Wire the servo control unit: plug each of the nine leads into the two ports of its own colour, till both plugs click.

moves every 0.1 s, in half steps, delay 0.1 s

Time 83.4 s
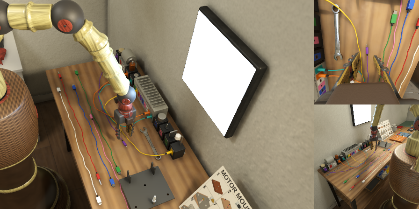C547 R497805476500600501417500443046e443646474

hold
R498496502
hold
hold
hold
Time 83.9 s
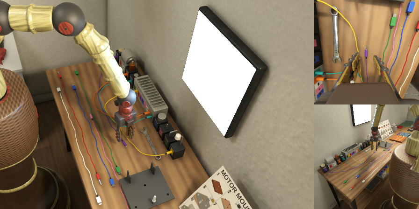C547 R498807474500600500418500443046e443647473

hold
R497498505
hold
hold
hold
R495518507500502500475
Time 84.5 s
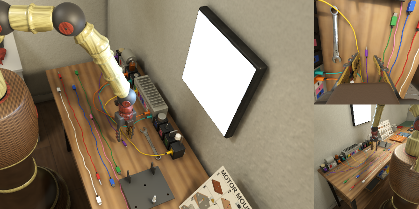C547 R498807475500600500418500443046e443647473

R494542511
R494548509
R497538505
R496524501
R496512499
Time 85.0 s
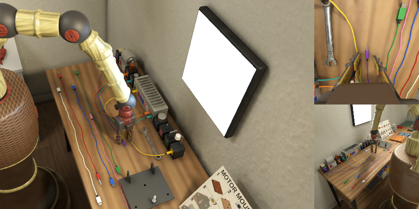C547 R497817477500600500417500444036e447655475

R491510498
R491510498500500502476
R489508498498500502500
hold
hold
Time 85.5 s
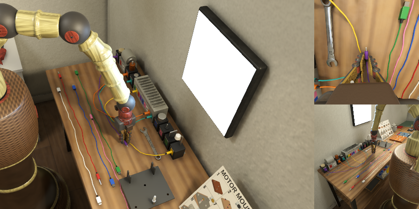C547 R498817477501600501417501444011e447656474

hold
hold
hold
hold
R489486496
R488464500498496502500
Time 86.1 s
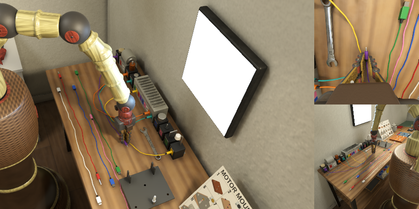C547 R498818477501600501417501444011e447656474

R496432521500478500500
R495414546500460500500
R493426575498444500500
R492450598498436502500
R494470608500432502500
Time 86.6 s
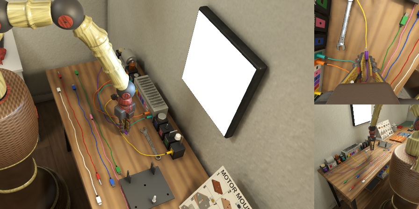C547 R496804483501600500431501428011e441643480

R498482607502430500500
R499488602502430500500
R501492602502430500500
R503496605502430500500
R506502609500434500500
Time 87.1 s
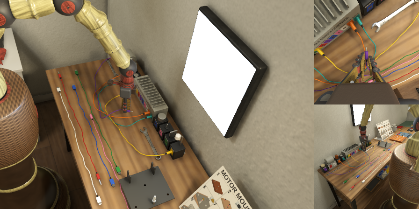C547 R496798515500600499496499400011e437642497

R509516600500444500500
R511528583502456500500
R511540553502474500500
R514542526502488500500
R513532512
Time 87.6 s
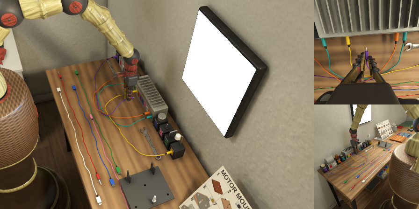C547 R499804539500600499542499409011e439653511

R511518506
R509506504
R506500501
R504496499
hold
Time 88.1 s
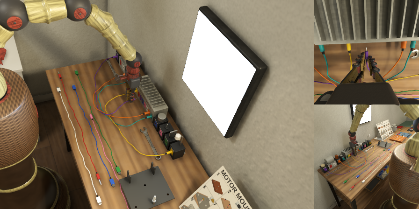C547 R502810542500600499543500410011e441659513

hold
hold
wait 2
R499496494
hold
R499496496
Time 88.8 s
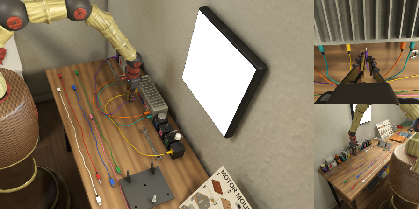C547 R502810541500600499543500410011e441659513

hold
hold
R509496502
R518494507502498500500
R518494507
R513496503
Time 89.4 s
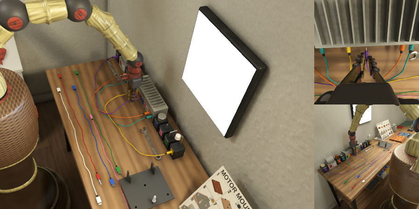C547 R504809542500600500544500410011e442660513

R511496502
R509496502
R509496504
R509496502
R507496503
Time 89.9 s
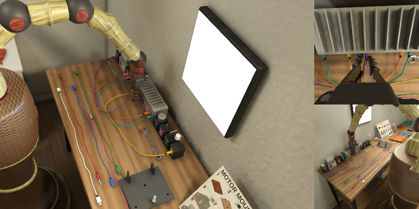C547 R507809544500600500544500410011e443662513

Re516508509
hold
hold
hold
R506496501500498500500
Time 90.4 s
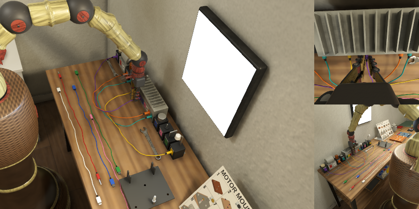C547 R508809544500600500544500410011e444662514

R513494503500498502500
R518492507
R524490509
R527488511
R531486512503500493500
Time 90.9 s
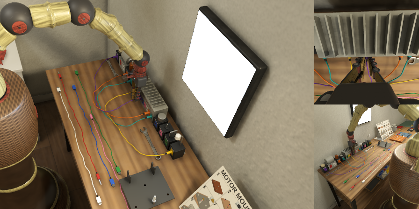C547 R509809544497600499545501411011e445664514

R529486512
R522488510
hold
hold
R511492504503500493510
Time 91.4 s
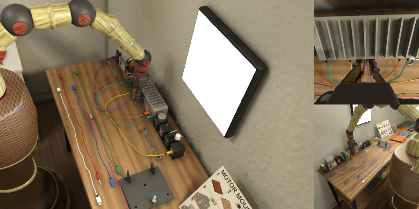C547 R510809545496600498545500411011e446666515

R502496500503500495505
R500496498
hold
hold
hold
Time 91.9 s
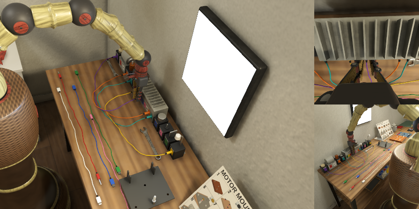C547 R511809545497600500545501411017e445664514

hold
hold
hold
hold
R494476493
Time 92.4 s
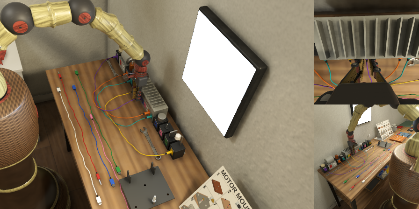C547 R510809545498600500545501411016e445663514

R489456484500502500530
R484444450500512500500
R478452413500522500500
R478470384500536500500
R480492371500546500500
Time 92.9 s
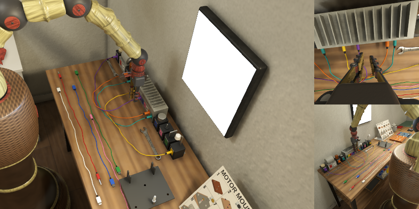C547 R507799535498600500537500407020e442652508

R483504367498554500500
R483504369498558500500
R481502369498562500500
R481500369498564500500
R479502368498564500500
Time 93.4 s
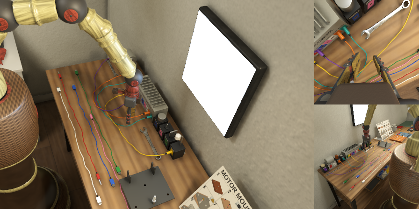C547 R502800496499600501480500402046e442644488

R481502369498564498500
R479502370498562498500
R481502371498558498500
R480506375498552500500
R482508381498546500500
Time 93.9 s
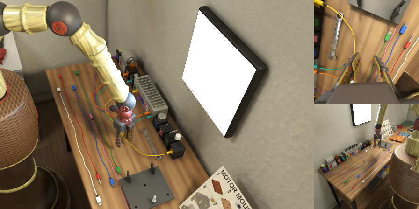C547 R496801460500600501429501429046e441642466

R483512399498536498500
R488516423498524498500
R489518449498512500500
R494514469
R497506486
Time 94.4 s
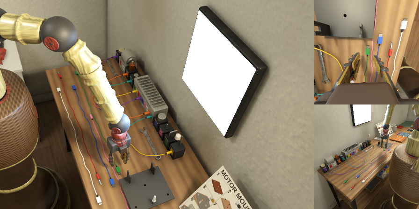C547 R493806438500600501414501449046e441646450

R499500496
R498498500
hold
hold
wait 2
R497496505
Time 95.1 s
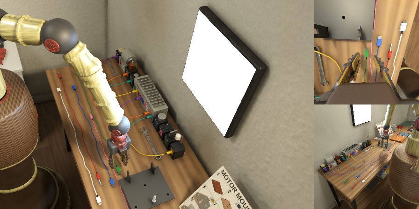C547 R493807436500600500414500448046e441647449

hold
hold
hold
R496508503500504500477
R495520505500508500500
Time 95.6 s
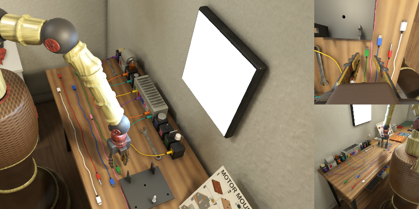C547 R493807437500600500414500449046e441647449

R496530509500512500500
R498530511500512498500
R495530507500508500500
R496526503
R498520500
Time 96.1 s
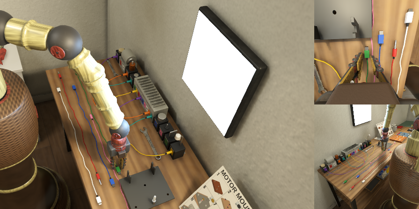C547 R493816439499600500410500457023e444653450

R498512500500500498500
R498508500
R498508500500500498477
R496508501
R496508499
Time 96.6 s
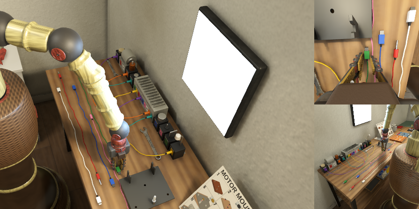C547 R493817439500600500410500457023e445656449

hold
hold
hold
hold
hold
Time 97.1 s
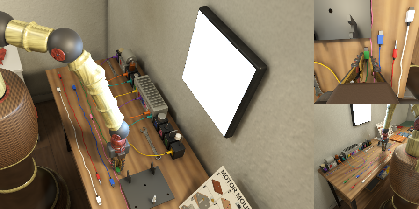C547 R492818438499600500410499457016e445656449

R500486502
R503464504502494498500
R513436512500472500500
R527420523500448500500
R546432535500436500500
